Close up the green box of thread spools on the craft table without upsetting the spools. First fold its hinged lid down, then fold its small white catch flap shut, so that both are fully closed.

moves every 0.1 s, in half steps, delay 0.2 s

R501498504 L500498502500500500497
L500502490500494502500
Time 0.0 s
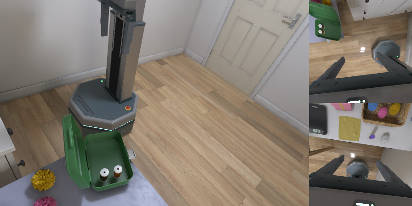C541 R337574452500600500433500574128e328524535 L481593423500600500433500574128e561508448

L495508467500486502500
L494514440501474504500
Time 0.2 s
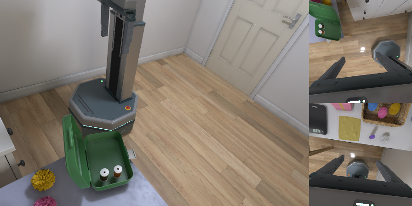C541 R337574452500600500433500574128e328524535 L481593422500600500433500574125e561508448

R500498502 L489520419501466506500
L489524407501460508500
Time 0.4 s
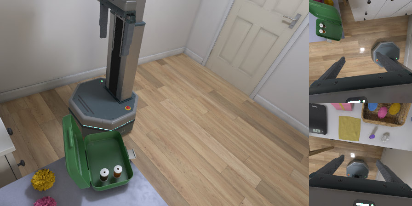C541 R337574452500600500433500574128e328524535 L481594419499600500429499571125e560509448

L488524405501458508500
L488524403501458506500
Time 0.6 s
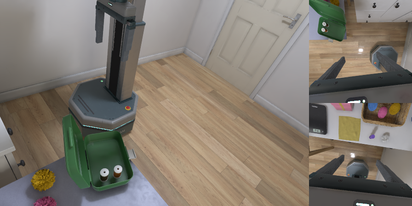C541 R337574452500600500433500574128e328524535 L480596411497600501422497562125e559512445

L488524403499458506500
L489524407499462506500
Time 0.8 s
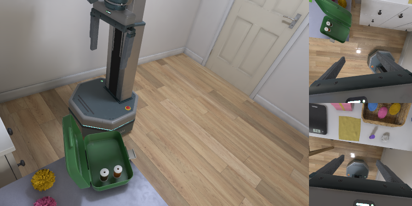C541 R337574452500600500433500574128e328524535 L478598402494600501414494551125e558516441

L492520417499466506500
L493518424499468506500
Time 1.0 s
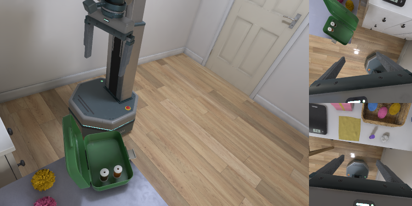C541 R337574452500600500433500574128e328524535 L477601393493600501409493540125e555522437

L493518432499470506500e472512475
L493518436499472506500e463464480
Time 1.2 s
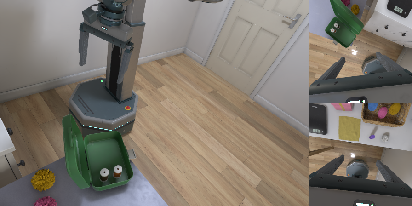C541 R337574452500600500433500574128e328524535 L476603385491600501405491530125e553528434

L492514438499472506500e451432480
L490516427499468506500e442440474
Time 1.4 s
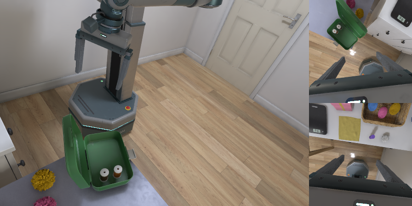C541 R337574452500600500433500574128e328524535 L476605379489599500403489521125e551532431

L490520415499464506500e434458469
L490524405499460508500
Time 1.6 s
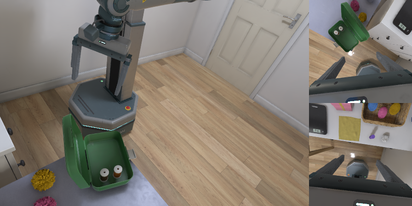C541 R337574452500600500433500574128e328524535 L475607373487599500402488513125e548526430

L488526401499460508500
L488524401499458508500
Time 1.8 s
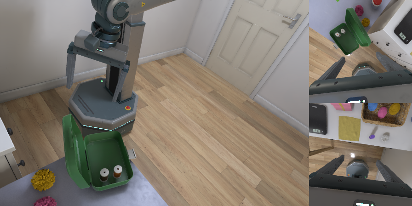C541 R337574452500600500433500574128e328524535 L474609365486599498401486501125e542522427

L488524403499460508500
L490520415499464508500
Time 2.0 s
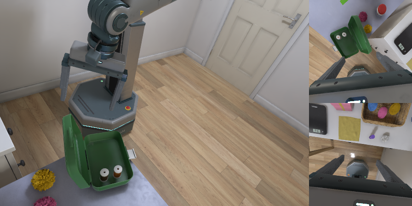C541 R337574452500600500433500574128e328524535 L472611356484599497402484488125e536521424

L491516432499470506500
L495508457497480504500
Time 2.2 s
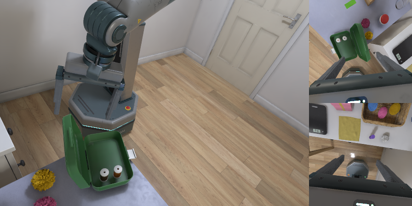C541 R337574452500600500433500574128e328524535 L471614347482598495405482476125e529521421

L497502481
hold
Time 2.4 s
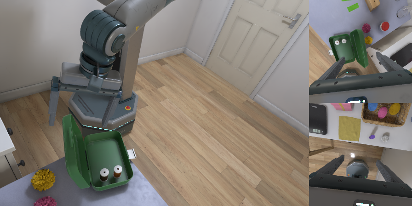C541 R337574452500600500433500574128e328524536 L470616341481598494408480468125e523522418

hold
hold
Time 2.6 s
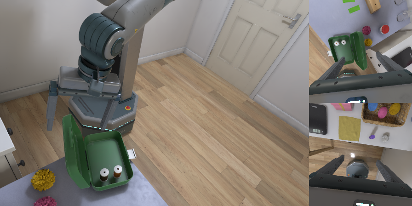C541 R337574452500600500433500574128e328524536 L470616339481598493408480466125e521523417

hold
hold
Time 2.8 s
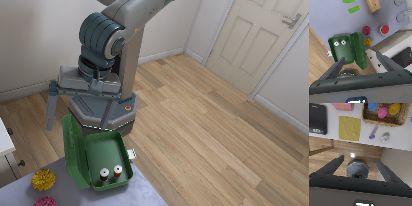C541 R337574452500600500433500574128e328524536 L470616339481598492408479466125e521523417

L501496504
L503494507
L503492509
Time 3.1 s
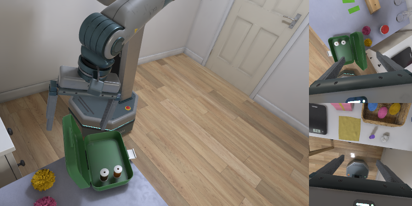C541 R337574452500600500433500574128e328524536 L470616339481598492408479466125e521523417

hold
hold
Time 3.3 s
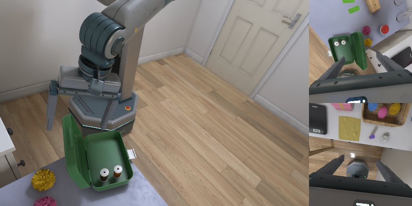C541 R337574452500600500433500574128e328524535 L470616339481598492408479466125e521523417

hold
L504538503502500500500
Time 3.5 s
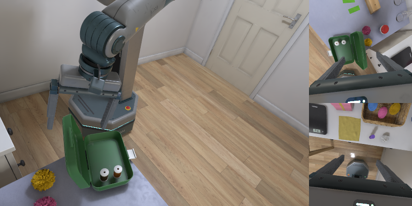C541 R337574452500600500433500574128e328524535 L470616340481598492408479466125e522522417

L506574501
L510596502502498500500
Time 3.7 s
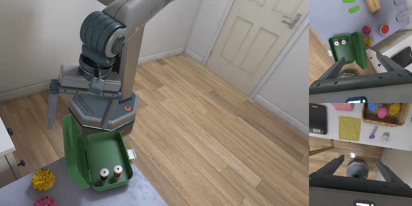C541 R337574452500600500433500574128e328524535 L470616340481598492408479466125e522522417

L512586504
L518562511
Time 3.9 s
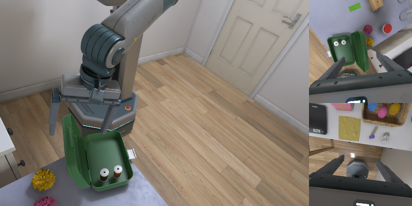C541 R337574452500600500433500574128e328524535 L471621340481598493408480466125e520525416

L530538517
L539512521
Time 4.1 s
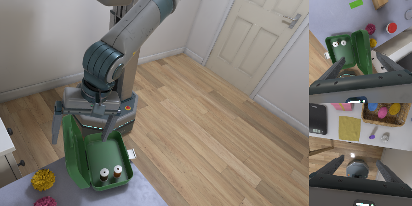C541 R337574452500600500433500574128e328524535 L472632339481598494409480465125e519529415

L549498522
L557498526498500502500
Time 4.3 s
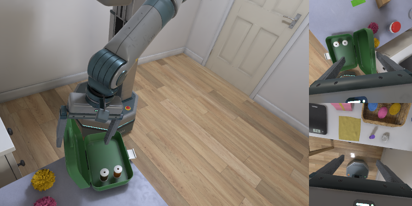C541 R337574452500600500433500574128e328524536 L474635340481598494409480465125e520531415

L564506529
L568514530497500506500
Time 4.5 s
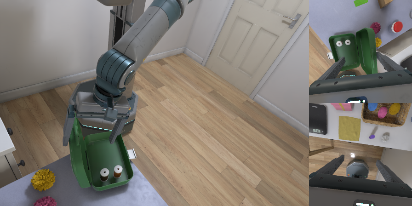C541 R337574452500600500433500574128e328524536 L479635342480598493409479465125e525532417

L568520530497500508500
L570528532496500510500
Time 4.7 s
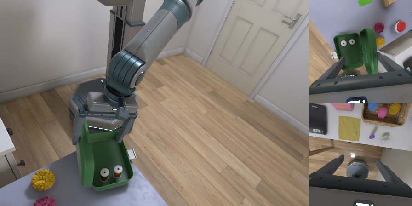C541 R337574452500600500433500574128e328524536 L485636344479597492409478465125e531533419

L568536532496500510500
L564544531496500512500
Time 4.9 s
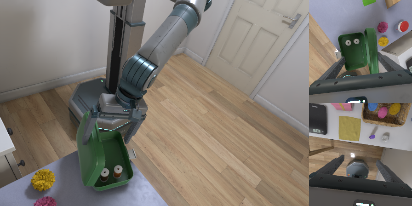C541 R337574452500600500433500574128e328524535 L491638346476597491410475465125e539536423

L558548530496500512500
L550550527496500510500
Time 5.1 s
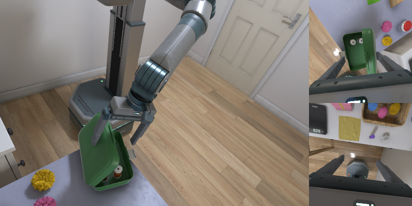C541 R337574452500600500433500574128e328524535 L497642349473596490411472466125e547543427

L543550523497500508500
L530544517
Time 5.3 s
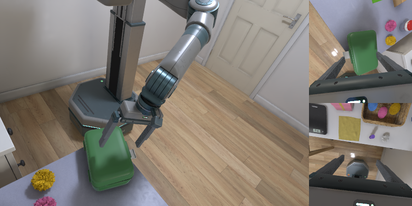C541 R337574452500600500433500574128e328524535 L502647351470595489412468466125e553551431

L520540514497500504500
L512534510e498514502
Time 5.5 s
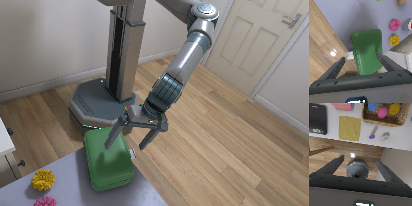C541 R337574452500600500433500574128e328524535 L506652352467594488412465466125e556558435

L509534510e497530504
L505532509
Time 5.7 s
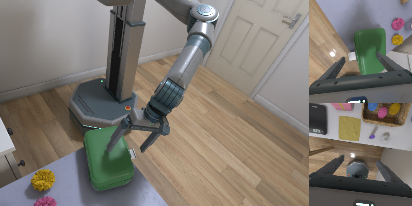C541 R337574452500600500433500574128e328524535 L507655353467593488413464467125e557559435

L506536511
L508536512
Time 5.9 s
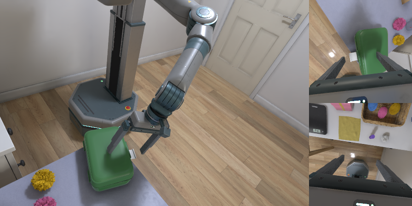C541 R337574452500600500433500574128e328524535 L507657352465593487413463467125e557561436

hold
hold
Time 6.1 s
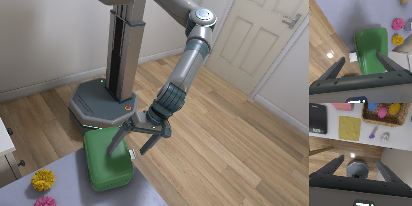C541 R337573453500600500433500574128e328524535 L507658352463592486414460468126e557564436

hold
L508526513
